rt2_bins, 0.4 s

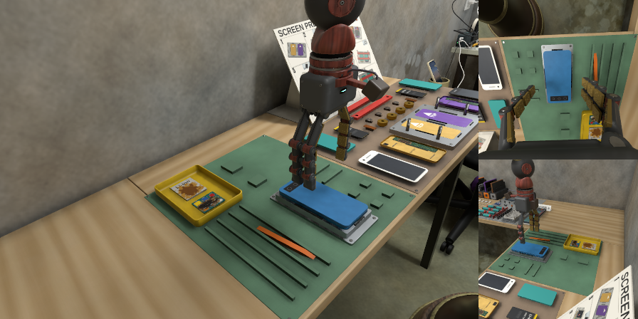R 535 177 102, 1 0 -100, 46 89 0, 103. Camera 479 691 437, 34 -78 -52, -93 -35 -9

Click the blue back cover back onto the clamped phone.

0 128 129 130 128 128 128 0
